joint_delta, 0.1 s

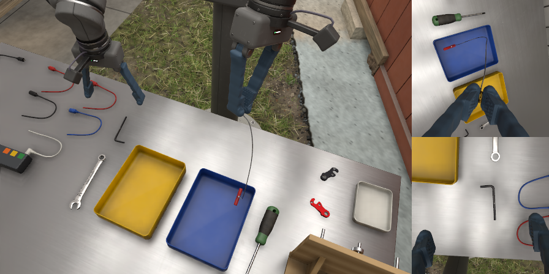R joints 93 35 -84 92 134 -121 90, 562 -162 184, 0 0 -100, 16 -99 0, 124. L joints 117 35 -94 85 130 -105 144, 640 177 369, 37 -7 -92, 80 -47 36, 3. Camera 975 231 783, -51 -18 -84, -33 95 0

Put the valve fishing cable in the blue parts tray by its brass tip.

L448499488512476522473497
